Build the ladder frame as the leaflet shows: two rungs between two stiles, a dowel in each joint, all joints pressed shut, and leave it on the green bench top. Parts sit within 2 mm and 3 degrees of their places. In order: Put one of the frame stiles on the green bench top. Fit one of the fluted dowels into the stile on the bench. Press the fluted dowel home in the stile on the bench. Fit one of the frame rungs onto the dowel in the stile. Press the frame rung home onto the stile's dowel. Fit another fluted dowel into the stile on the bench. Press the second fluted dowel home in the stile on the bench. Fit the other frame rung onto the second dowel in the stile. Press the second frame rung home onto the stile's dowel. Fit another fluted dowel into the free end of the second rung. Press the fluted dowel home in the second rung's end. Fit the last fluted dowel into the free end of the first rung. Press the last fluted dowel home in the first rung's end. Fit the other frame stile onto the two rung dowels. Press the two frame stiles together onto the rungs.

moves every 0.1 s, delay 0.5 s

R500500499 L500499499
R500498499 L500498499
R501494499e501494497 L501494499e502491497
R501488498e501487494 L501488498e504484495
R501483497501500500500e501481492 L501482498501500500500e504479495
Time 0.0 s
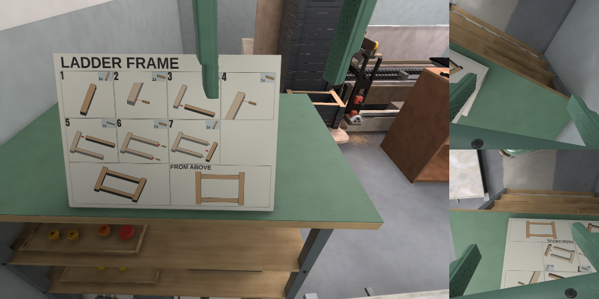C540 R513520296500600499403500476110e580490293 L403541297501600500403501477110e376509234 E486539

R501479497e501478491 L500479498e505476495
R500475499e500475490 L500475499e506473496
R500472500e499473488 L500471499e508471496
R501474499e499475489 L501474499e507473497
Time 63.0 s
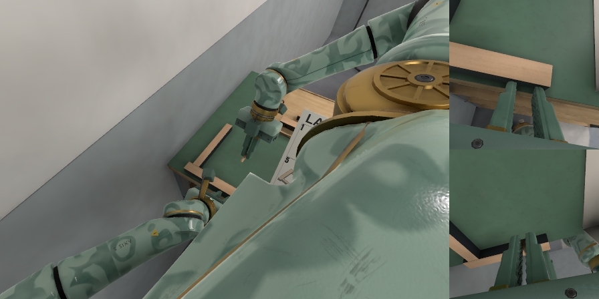C555 R514632333474589462582500442006e583539342 L499647313535575555584500446020e430581237 E448554

hold
R500505500
R500511500
R500518500
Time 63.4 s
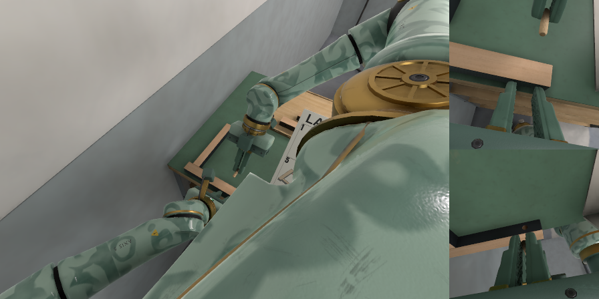C555 R510635327473586457584500445006e580541343 L500647313535575555584500446020e430581237 E448554

R501523500500499499500
R500521499e482506509
R499517497e485505507
R497510497
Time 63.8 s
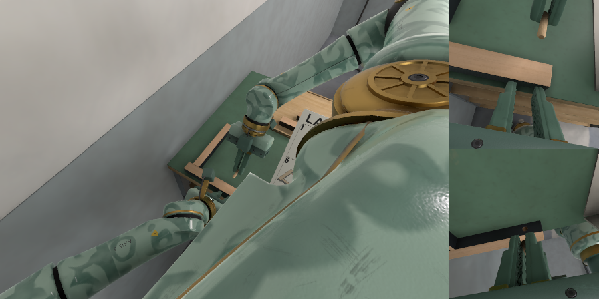C555 R510637327473586457584499445006e579542344 L499647313535575555584500446020e430581237 E448554

R498506495
R496501494
R496500493
R495499492
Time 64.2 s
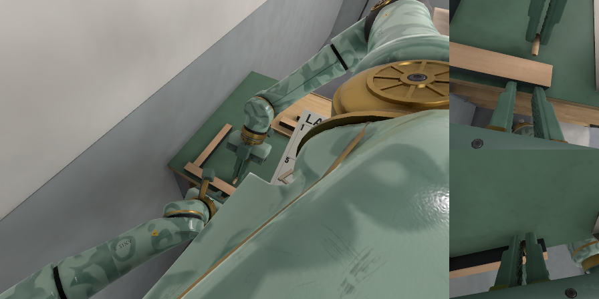C555 R510646326474586456584499446006e572544347 L499647313535575555584500446020e430581237 E448554

R495499491
R495500491
R496500492
L503499502
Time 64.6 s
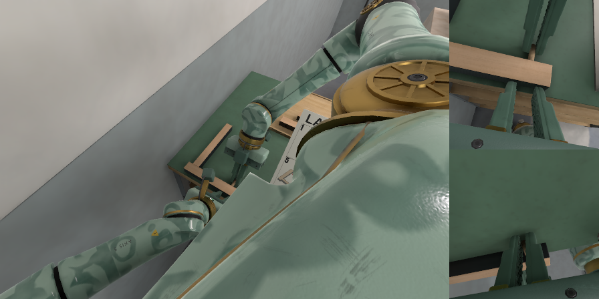C555 R508647324474586457584499446006e571545348 L499647313535576555584500446020e430581237 E448554

hold
hold
R499500497
R500500499
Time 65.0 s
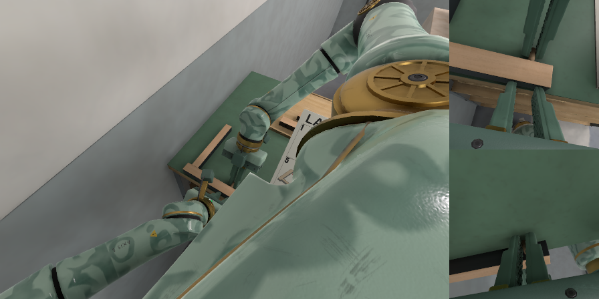C555 R507647323474587458584499446006e570546348 L499647312535576555584500446020e429581237 E448554

R501500501
R502500502499500501510
R502500501500500501508
R501500500500500500500
hold
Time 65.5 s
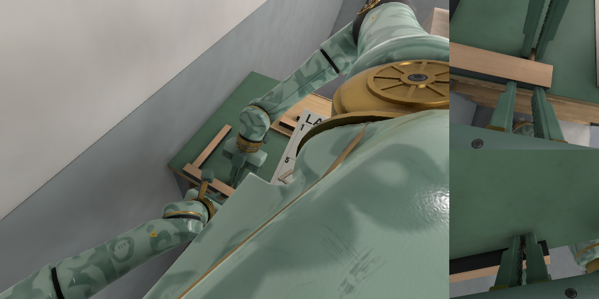C555 R507647323474587457584499446006e570546349 L499647312535576555584500446020e429581237 E448554

R500499501
R502499504
R504499506
R506500508
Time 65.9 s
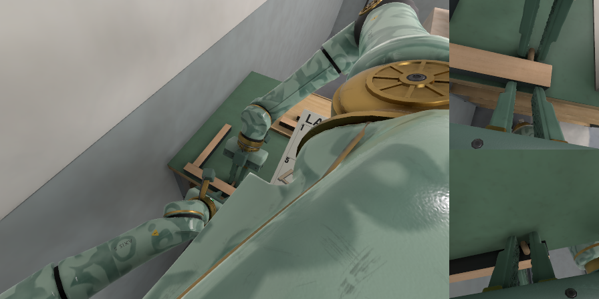C555 R508647323474586457584499446014e570546348 L500647313535576555584500446020e430581237 E448554

R506500508
R504500505
hold
hold
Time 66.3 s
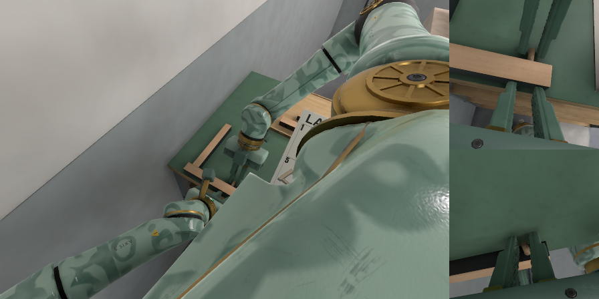C555 R509647324474586457584499446014e571545348 L500647313535575555584500446020e430581237 E448554

R500499500500500500486
hold
hold
hold
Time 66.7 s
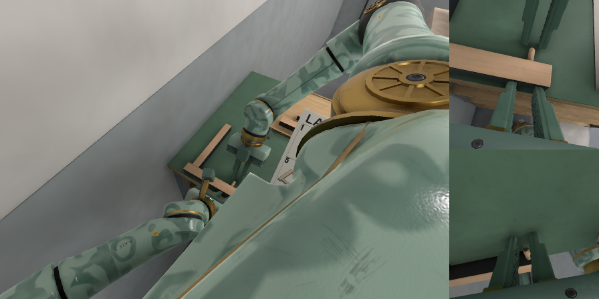C555 R510647327474586457584499446014e572545348 L500647313535575555584500446020e430581237 E448554

R500500499
R499500498
R498500496
R496500494
R495499491
R493499488
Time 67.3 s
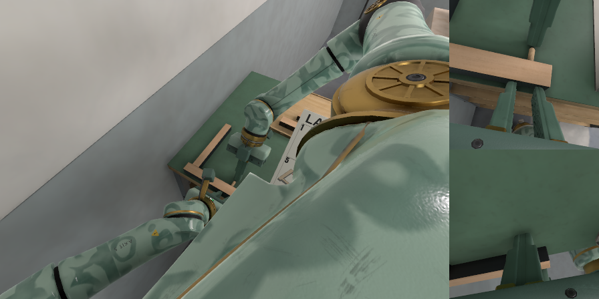C555 R510647327473586457584499446000e572545348 L500647313535575555584500446020e430581237 E448554

R491499486
R490499485
R490499483
R491499484
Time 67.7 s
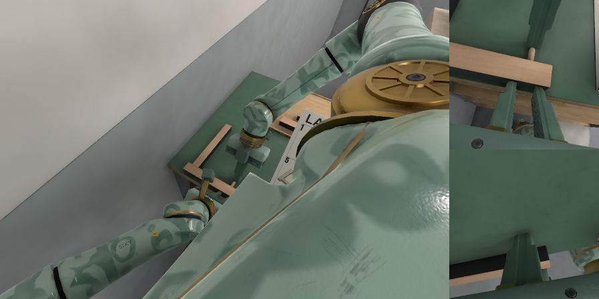C555 R509647325474587457584499446000e572545348 L499647312535576555584500446020e429581237 E448554

R491499485
hold
hold
hold
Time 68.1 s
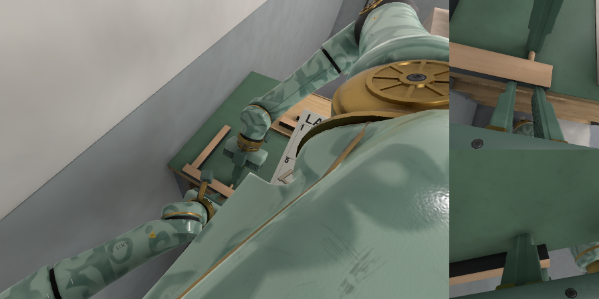C555 R508647323474587459584499446000e571546348 L498647311534576554584500446020e428581237 E448554

R496499491
R499499496
R503494503
R507488510
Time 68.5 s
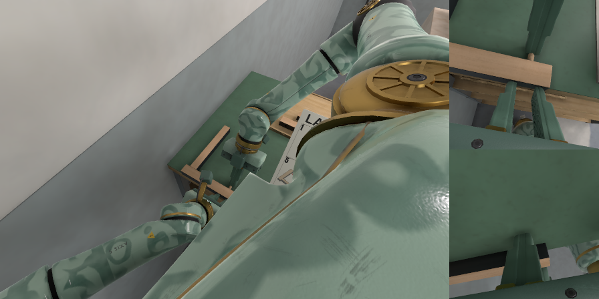C555 R507647322475588460584499446000e570546349 L498647311534577554584501446020e428581237 E448554

R510482520499504501500
R512480530501509499500
R515483540504515497500
R518489547505520496500
R523493551505524494500
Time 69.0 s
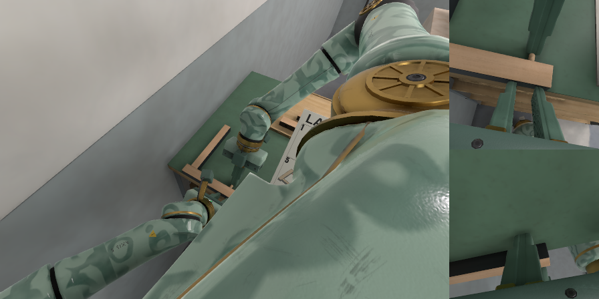C555 R508647323474587458584499446000e571545348 L499647312535576555584500446020e429581237 E448554

R527494552506526493536
R531495548506527493500
R535495544505527492500
R539495540504527491500e515497487 Le500500500
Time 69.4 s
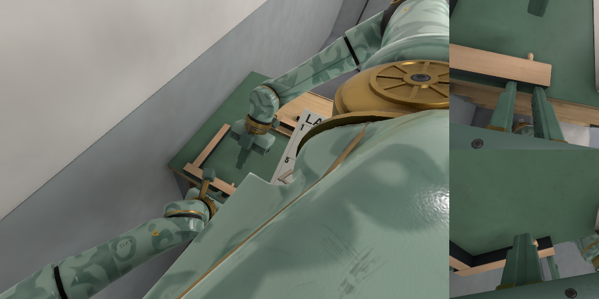C555 R514639338470589465575499433000e582540342 L500647313535576555584500446020e430581237 E448554

R543495536503528491500
R545494530502528491500
R549494525502528491500
R551494520501527491500
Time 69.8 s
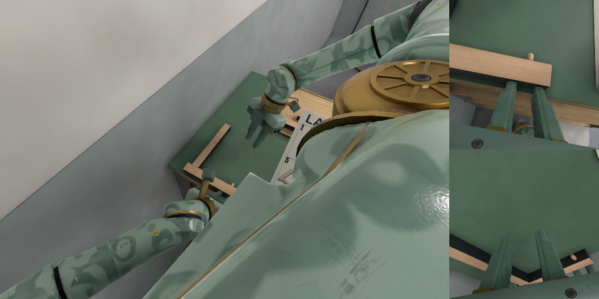C555 R525636359469594484545499410036e589537337 L500647313535575555584500446020e430581237 E448554

R555494516500527490500
R558494510498527490500e512496486
R558495505498526491500
R554497501498523493500
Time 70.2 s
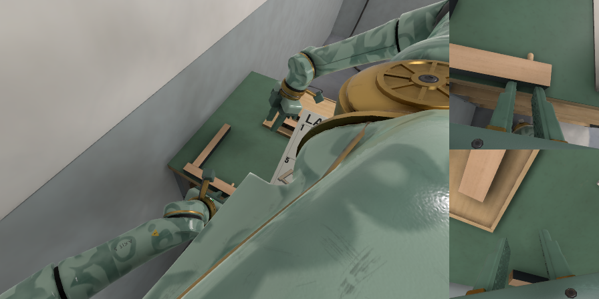C555 R541635372477597496510499401036e593536333 L500647313535575555584500446020e430581237 E448554

R546499498497519494500
R532501498498513495500
R519503498499507497500
R508502499500503499500
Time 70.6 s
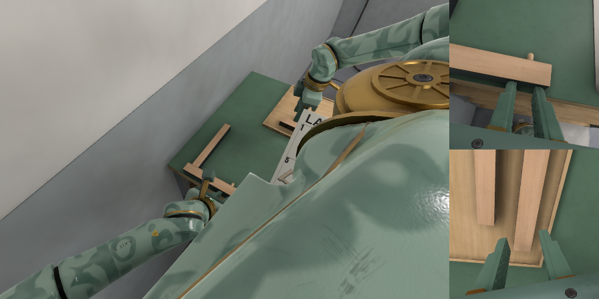C555 R567632379492600502466500406036e600533326 L500647313535575555584500446020e430581237 E448554

hold
hold
hold
hold
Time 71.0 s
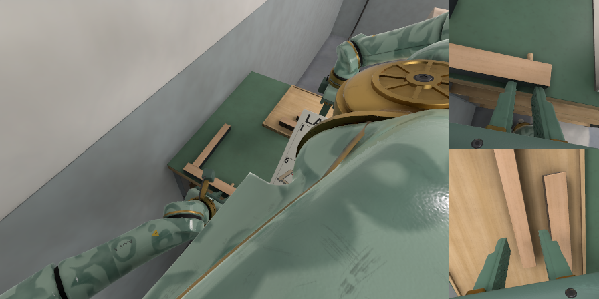C555 R583632379500600500445500417036e601532324 L499647313535575555584500446020e430581237 E448554

R502502497
R505505495
R509510493
R511513491500500499500
R510516491
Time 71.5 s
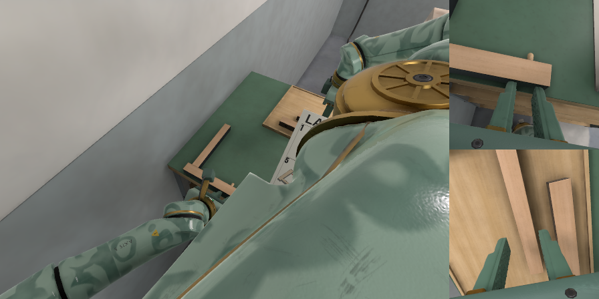C555 R585633379500600500443500418036e601532324 L500647313535575555584500446020e430581237 E448554

R508517493
R504516496
R502515498e497508504
R500511499
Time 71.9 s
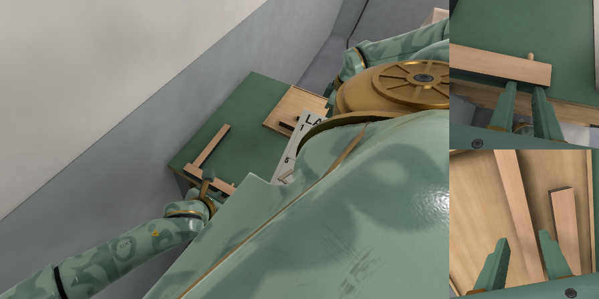C555 R587636376500600500443500418036e601532324 L500647313535575555584500446020e430581237 E448554

R500507500
hold
R500500500500500500464
hold
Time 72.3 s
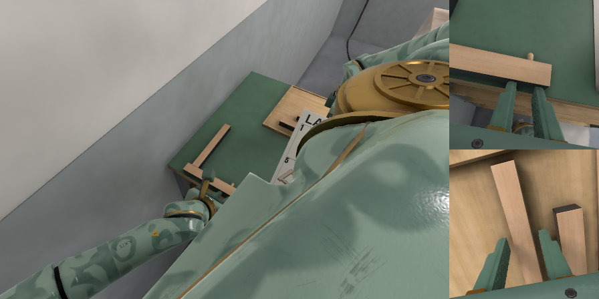C555 R590643374501600500443501418036e600534325 L500647313535575555584500446020e430581237 E448554

hold
hold
hold
R500496499
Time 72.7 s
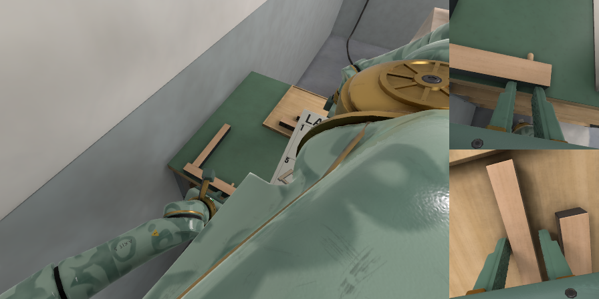C555 R590645374501600500443501418031e599536327 L500647313535575555584500446020e430581237 E448554

R500490499
R498481499500499500500
R495475500500497500500
R486477499500491500500
R476483499500485500500
R467493498499479500500
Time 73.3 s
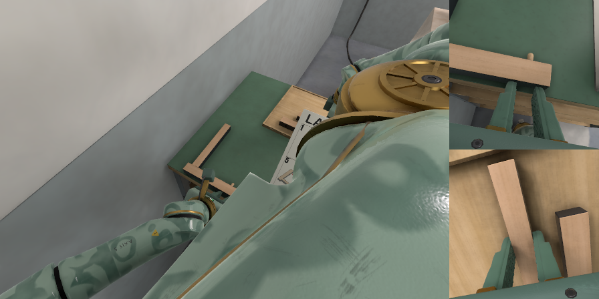C555 R590644374501600500443501418022e600535325 L500647313535575555584500446020e430581237 E448554

R460500497499474500500
R458503495500472501500e492505511
R457503493500472501500e491506512
R459503490500473501500e490504512
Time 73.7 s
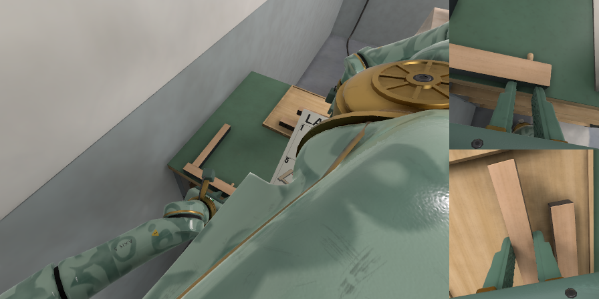C555 R588636374501600501448501414022e602532323 L500647313535575555584500446020e430581237 E448554

R460503489500473500500e489504513
R460504487500472500500
R460503486500472501500
R461504483499472501500
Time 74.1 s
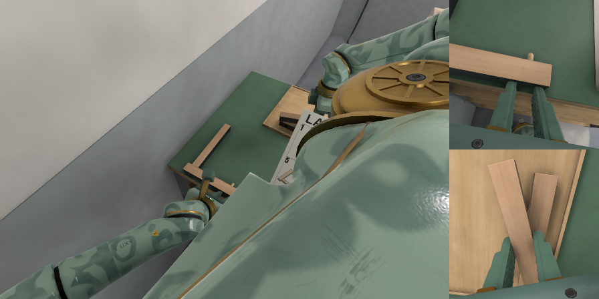C555 R572635372501600500481500402022e599531326 L500647313535576555584500446020e430581237 E448554

R462503482499472500500
R462503480500472500500
R463503479500473501500
R465504477499474501500
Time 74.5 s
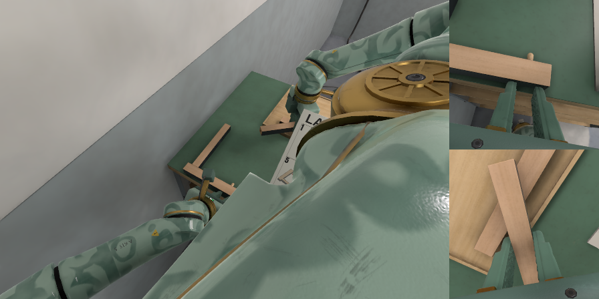C555 R553637367500600500526500404022e594534333 L500647313535575555584500446020e430581237 E448554

R468506476499476500500
R474511478500482500500
R481514482500489500500
R489516487500495501500
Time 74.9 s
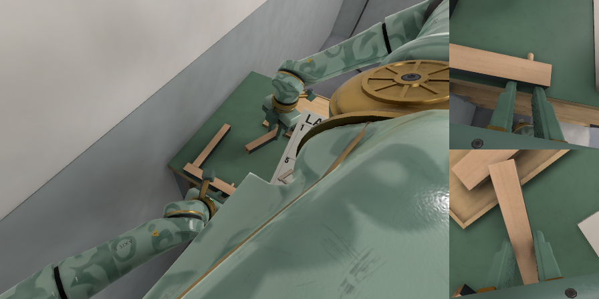C555 R539638361500600500559500419022e589536337 L500647313535575555584500446020e430581237 E448554

R494515491
R498511495
R499506498500500500500
hold
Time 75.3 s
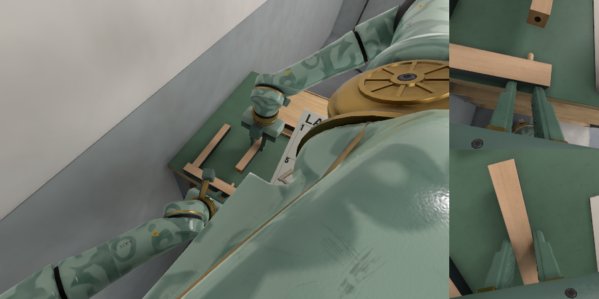C555 R525642351500600499583500445022e580542344 L500647313535575555584500446020e430581237 E448554

hold
hold
hold
R500502499
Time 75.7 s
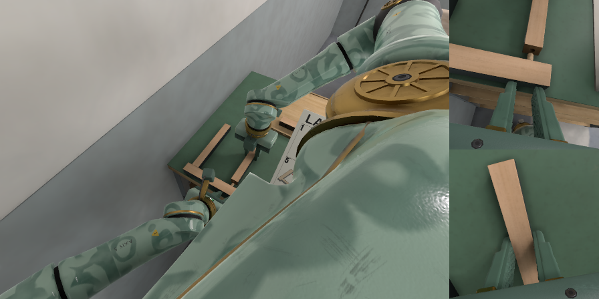C555 R523648348499600500585501447022e577544345 L500647313535575555584500446020e430581237 E448554

R500501499
R499501498
R497501496
R496501493
R495500492
R495500491
R495500491
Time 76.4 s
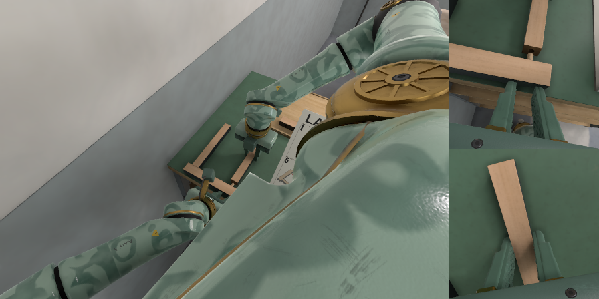C555 R523648348499600500585500447022e577544345 L500647313535575555584500446020e430581237 E448554

R496500492
R496500493 L502499502501500500500
hold
hold
